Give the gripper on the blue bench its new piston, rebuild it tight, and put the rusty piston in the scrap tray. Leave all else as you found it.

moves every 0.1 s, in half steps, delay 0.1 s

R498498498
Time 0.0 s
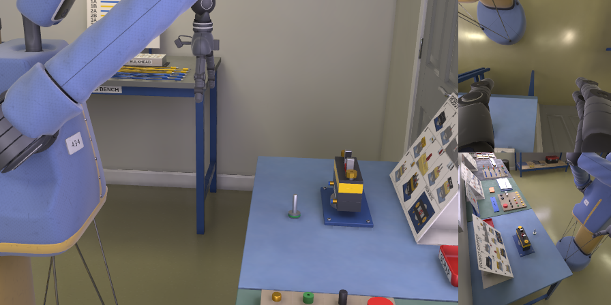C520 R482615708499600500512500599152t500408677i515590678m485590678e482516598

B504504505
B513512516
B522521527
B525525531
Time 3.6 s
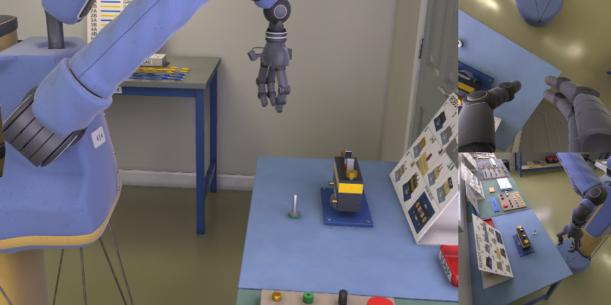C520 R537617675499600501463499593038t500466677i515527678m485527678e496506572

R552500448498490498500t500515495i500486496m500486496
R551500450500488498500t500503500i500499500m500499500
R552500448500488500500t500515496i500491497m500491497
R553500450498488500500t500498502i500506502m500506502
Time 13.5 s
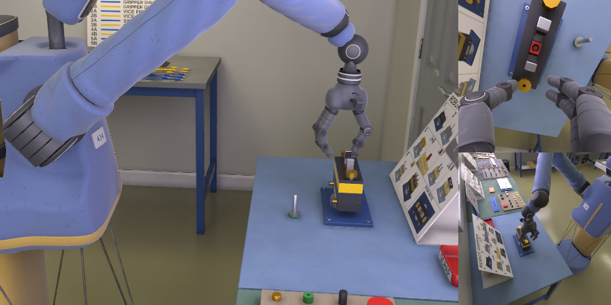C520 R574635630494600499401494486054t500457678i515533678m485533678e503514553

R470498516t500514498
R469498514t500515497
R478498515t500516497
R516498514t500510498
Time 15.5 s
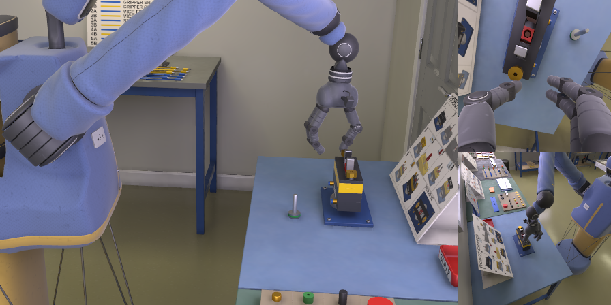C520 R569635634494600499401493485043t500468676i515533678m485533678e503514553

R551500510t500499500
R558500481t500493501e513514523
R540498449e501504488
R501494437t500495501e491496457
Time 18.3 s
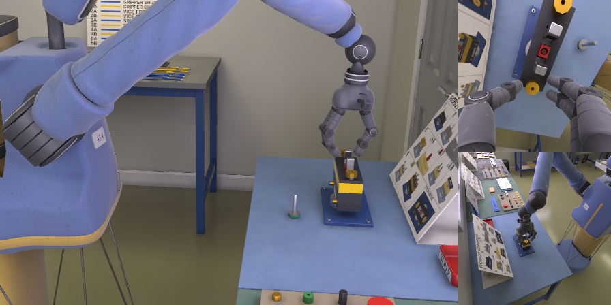C520 R577635626493600499401493486045t500466676i515533678m485533678e504515555

R479498508
R491500531
R494500539
R488500540t500506499
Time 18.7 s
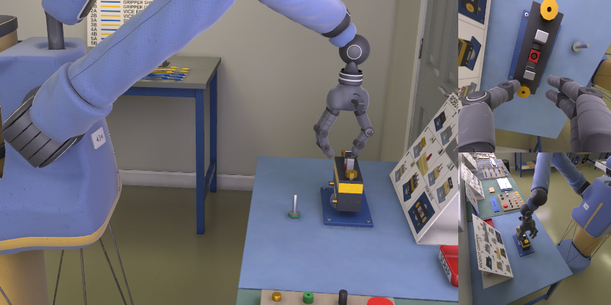C520 R575635627494600499401494487052t500458677i515533678m485533678e502514551

R482498534t500509499
R475498525t500512498
R470500518t500514498
R468500516t500516497
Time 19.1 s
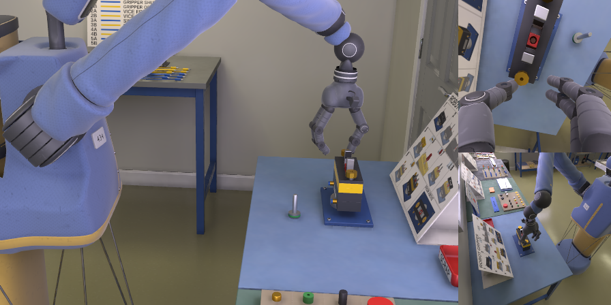C520 R572635632494600499401494486053t500457678i515533678m485533678e503514553

R478498515t500517497
R516498514t500511498e509506527
R551500510t500499500
R558500481t500493501
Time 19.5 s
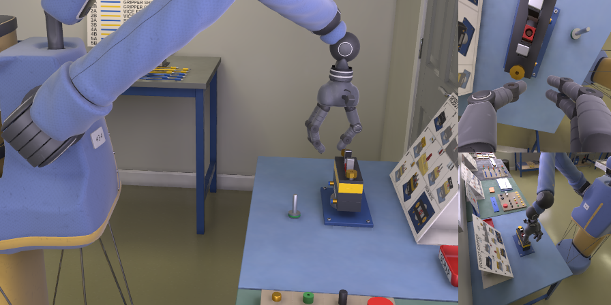C520 R574635635493600499401493486037t500473675i515533678m485533678e504515558

R540500447
R501496437t500495501
R468494451
R464494486
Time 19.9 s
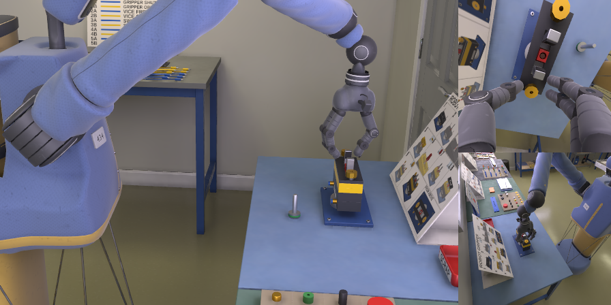C520 R577635625493600499401493486044t500466676i515533678m485533678e503515553

R480498516
R493500531
R494500539
R488500540t500506499
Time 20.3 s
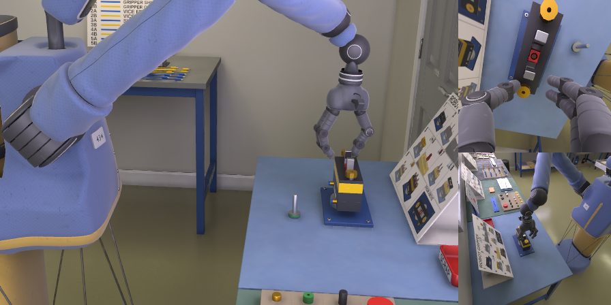C520 R575635626494600499401494487051t500460677i515533678m485533678e502514550

R482500536t500509499e505502524
R475498525t500512499
R468498516t500514498
R469498514t500516498
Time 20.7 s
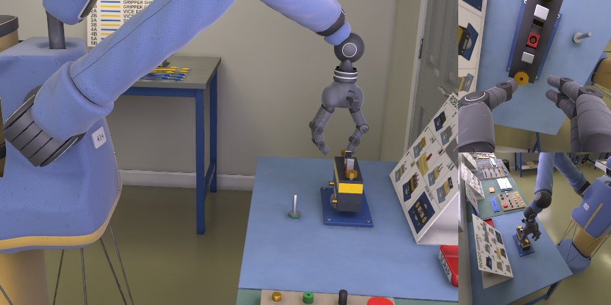C520 R571635633494600499401494485052t500458678i515533678m485533678e502513554

R480500514t500516497
R516498516t500510498
R552498512t500499500
R558500481t500494501
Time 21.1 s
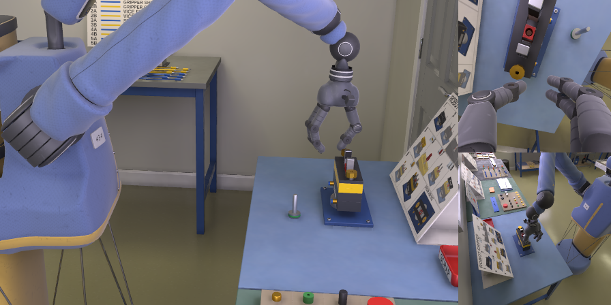C520 R572634635493600499401493486037t500473675i515533678m485533678e503514555

R540500447t500493501
R501496436t500495501
R470494449
R466496486e489492477
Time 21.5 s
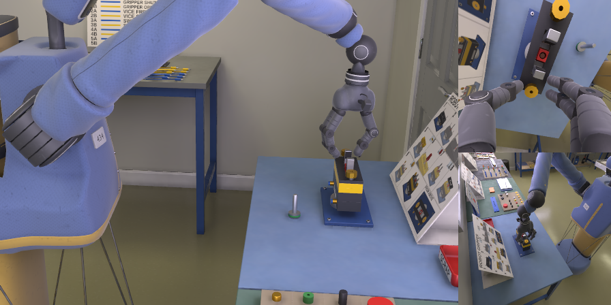C520 R577635625493600499401493486044t500466676i515533678m485533678e504515553

R480498516
R491500531
R494500537
R488500538t500506499
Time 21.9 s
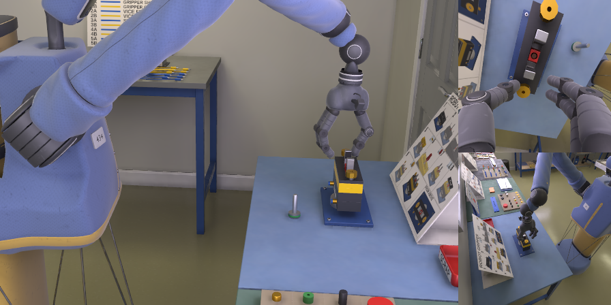C520 R575635627494600499401494487052t500458678i515533678m485533678e502514552

R482498534t500510498
R475498525t500512498
R470498518t500514498
R469498514t500516497
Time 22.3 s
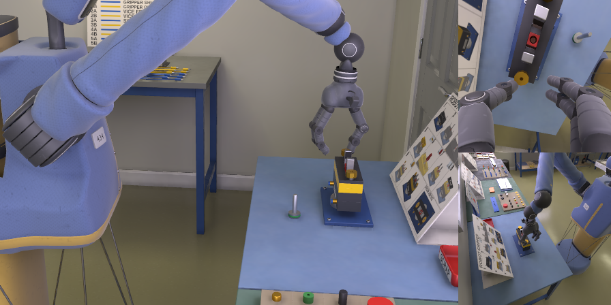C520 R572635632494600499401494485053t500457677i515533678m485533678e503514554

R478498515t500516497
R516498514t500510498
R551498510t500499500
R558500481t500493501e514514520
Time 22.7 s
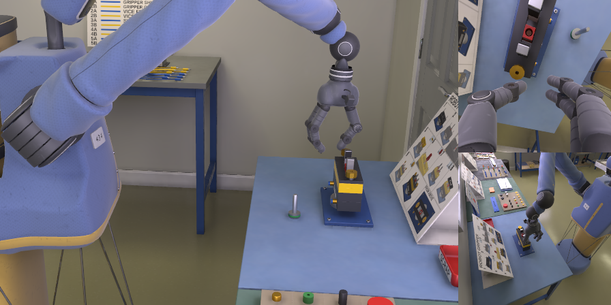C520 R574635635493600499401493486037t500473675i515533678m485533678e504515557

R540500449t500493502e503504488
R501496437t500495501
R470494449t500498501
R466496484
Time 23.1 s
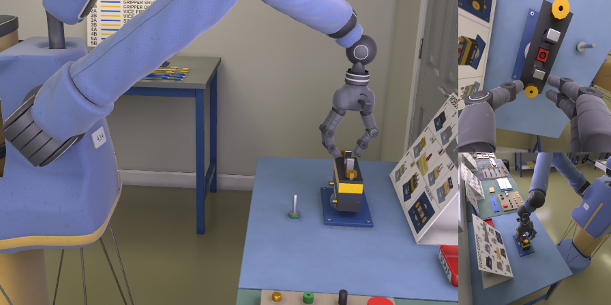C520 R576635624493600499401493486044t500466676i515533678m485533678e502514550

R480498516
R492500533
R494500537
R488500538t500506499
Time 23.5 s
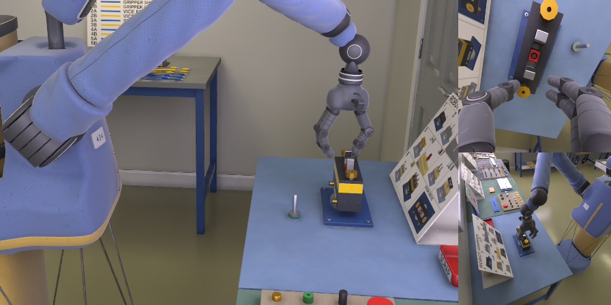C520 R575635626494600499401494487051t500459678i515533678m485533678e502514550

R484498534t500509498
R475498527t500512498
R468498518t500514497
R469498514t500515497
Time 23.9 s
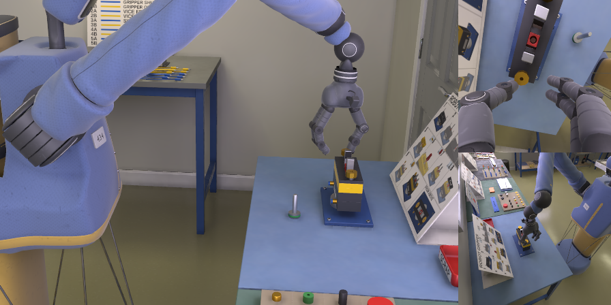C520 R571635633494600499401494485052t500458677i515533678m485533678e502514554

R480498514t500516497
R516498514t500510498
R550500512t500504500i500497500m500497500e517514540
R557504487501500494500t500502501i500496500m500491500e509510511
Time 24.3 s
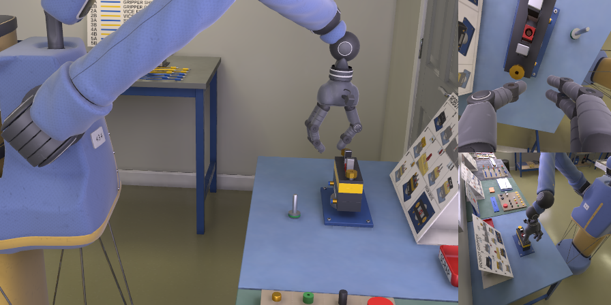C520 R574635635493600499401493486036t500474675i515532678m485533678e504515558

R542504461502508486500t500501502i500496500m500496500
R520498461501544488500i500496500m500496500
R504496483499582494500t500500501i500496500m500497500
R498498500500600498500i500496500e524536479
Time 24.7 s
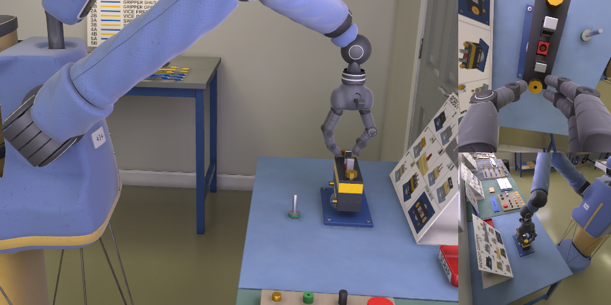C520 R580635629499600500400499506030t500475676i515528678m485527678e504516551

R496500504500604500500t500502499i500499500m500499500
R496498502500604500500t500509497i500495499m500494499
R496498498498596500500t500502499i500499500m500499500e522534485
R496498500498562500500t500506498i500495499m500495499
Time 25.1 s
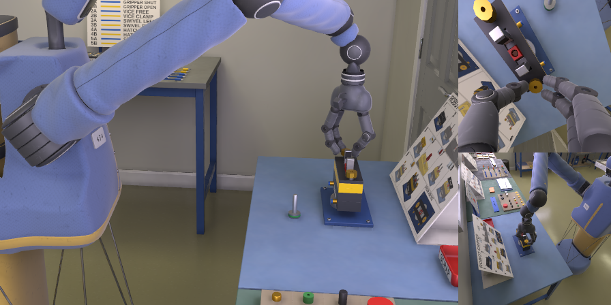C520 R580635628500600500439500579022t500479675i515523677m485522677e509525545

Rt500495502i500501501m500502501
R498498504500504500500t500494502i500501501
Rt500496502i500499501m500500501
Rt500508497i500494498m500494498
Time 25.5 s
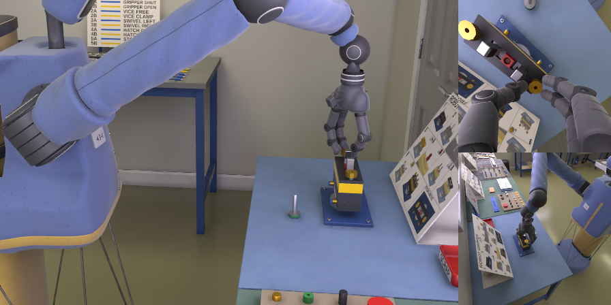C520 R580636629500600500448500585027t500474677i515523678m485523678e510526545

Rt500519493i500488496m500487496
Rt500504499i500498499m500497499
R496496502t500508497i500494498m500493498
Rt500513495i500490497m500489496
R498496502500492500500t500515494i500489497m500488496
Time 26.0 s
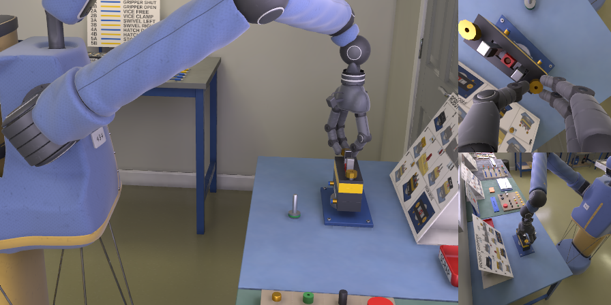C520 R580636629500600500447500585017t500480675i515519676m485519677e510526545

R498496502500458500500t500519491i500487495m500485494
R498496504500420500500t500520491i500486495e486476520
R498496504500402500500t500520491i500485494m500484494
R496496504500398498500
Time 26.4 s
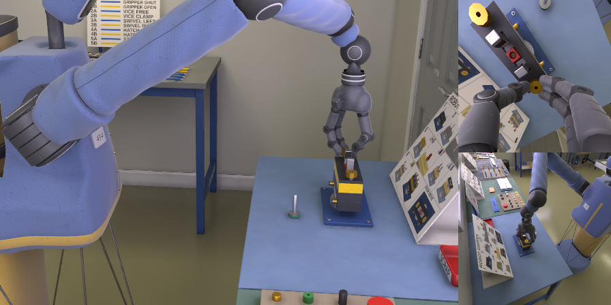C520 R580636629500600500419500558015t500481675i515518677m485518677e507521548

R496496504500396498500e483470526
R496496504500394500500
R496496504500412500500t500511496i500492497m500492497
R496496502500440498500t500501500i500500501m500500501
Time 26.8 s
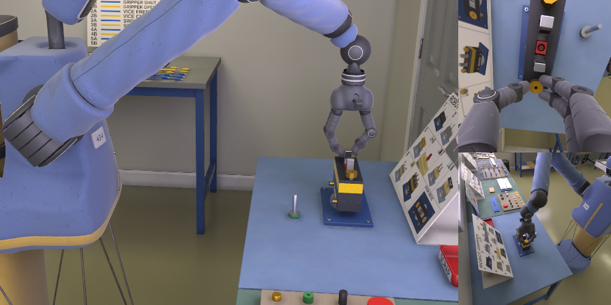C520 R580636629499600500401499486015t500480675i515518676m485518677e503514553

R496496502500470498500t500499500i500501500m500501500
hold
Rt500502499i500499499
Rt500502499
